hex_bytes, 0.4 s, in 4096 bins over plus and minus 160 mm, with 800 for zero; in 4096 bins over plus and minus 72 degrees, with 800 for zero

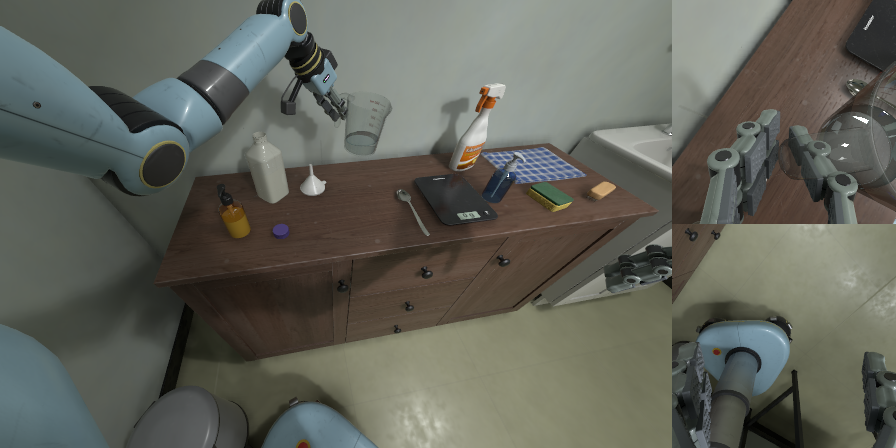R 449 308 140, -3 100 -4, 82 0 -58, 104. L 13 241 610, 45 81 38, 65 0 -76, 8. Camera 1283, 0 73 69, 100 0 0

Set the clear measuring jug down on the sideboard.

800801800800800800001597933B5E73484083AFF4
